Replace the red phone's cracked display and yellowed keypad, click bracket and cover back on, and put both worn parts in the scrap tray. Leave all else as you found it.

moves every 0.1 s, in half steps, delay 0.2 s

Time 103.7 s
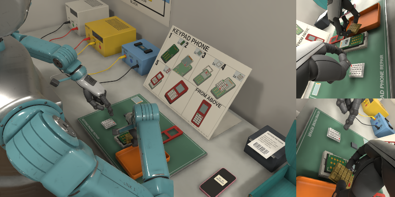C538 R495684427498600500490500600018t517523607i517568608m506544568e509654333 L459677460504600499403504526000t533423595i529390621m505460564e370629501

R529500463500566502500
R527502461500566502500t500510496i502488495
R527502461500566500500
R527502463500566500500t500512495i502487494m500501499
R524512468500558502500
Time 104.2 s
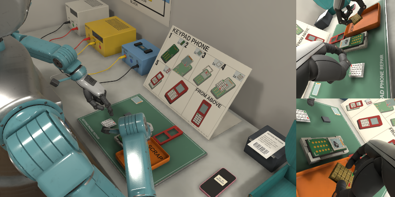C538 R503684416497600502555499583018t517523607i517568608m506544566e500659326 L459677460504600499403504526000t533423595i529390621m505460564e370629501

R518522475500546502500t500513495i502486493m500501498
R509532486498526500500
R503538497t501514494i503485493
R500534500
R500522500t501515493i503484492m500500499
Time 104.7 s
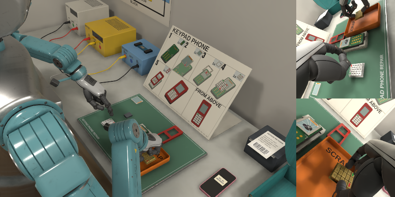C538 R507689410497600503580500560018t517523607i517568608m506545564e492663324 L459677460504600499403504526000t533423595i529390621m505460564e370629501

R498512500
hold
hold
hold
R500500500t500508497i501491497 L503500495500498500500
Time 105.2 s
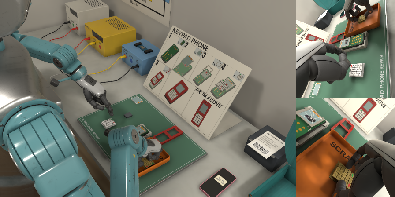C538 R507693410498600503580500560018t517523607i517568608m506545564e491664323 L459677460504600499403504526000t533423595i529390621m505460564e370629501

Rt499500500i500499500 L509502490500494500500
Rt500499500i500501500 L512504484500492500500
R500498500t500498500i500502500 L512506482500490502500
R500492500t500497500i500503500 L514506483500488500500
R500482500t499495500i499506500m500499503 L516504483500488500500
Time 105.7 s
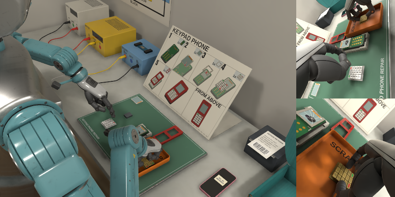C538 R507693410498600503580500560020t517522607i517569608m506545564e491664323 L461678457503600499402503520000t533423595i529390621m505460564e373634499

R500472500t498491504i498510502m500499506 L514504483500490500500
R500466502500498500500i498510504m500500506 L514504483500490500500e525520491
R496466516500482500500t499495503m500500506 L515504481500488500500
R494472527500464498500m500500505 L515500481500488500500
R491484539500448498500 L514500483500490500500
